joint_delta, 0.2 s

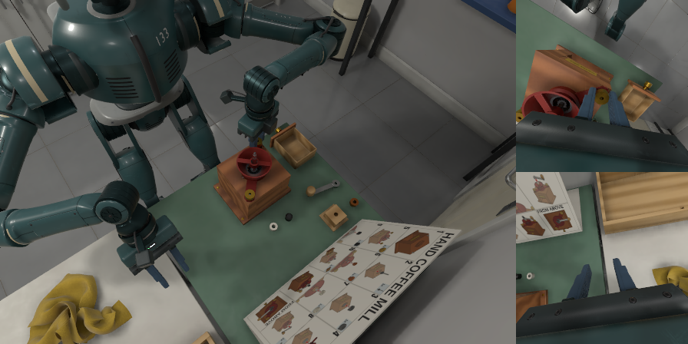R joints 68 45 -61 113 -128 87 53, 532 -177 144, 56 6 -83, 10 -99 0, 40. L joints 82 50 -74 127 -88 101 -84, 350 171 138, 0 0 -100, -32 95 0, 24. Torso joints 335. Base. Camera 732 -138 849, -37 31 -87, 58 81 4

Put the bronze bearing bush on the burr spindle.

R500500500500500499500500 L498497502496498502414494 B500500500
